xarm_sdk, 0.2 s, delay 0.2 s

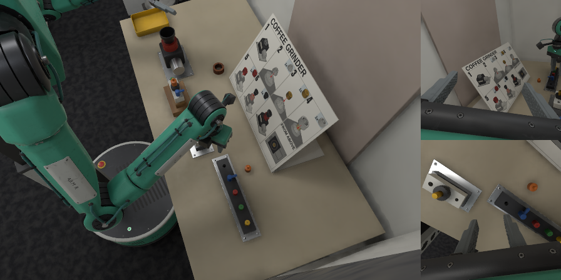R 383 -342 135, 1 1 -100, 55 -83 0, 43. L 524 71 327, 44 -90 -7, -85 -39 -36, 110. Base. Camera 231 -695 944, 17 41 -90, 87 -50 -6
right.set_servo_cartesian([382.7, -342.0, 134.8, -179.8, -0.9, 33.4])
right.set_gripper_position(331)
left.set_servo_cartesian([524.5, 71.5, 326.6, -101.2, -68.6, -143.5])
left.set_gripper_position(850)
base.move(0.0, 0.0, 0.0)

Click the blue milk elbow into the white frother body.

right.set_servo_cartesian([388.6, -420.9, 89.4, -179.7, -0.5, -4.9])
left.set_servo_cartesian([524.7, 71.8, 326.4, -101.3, -68.6, -143.4])
base.move(-0.1, 0.0, 0.0)
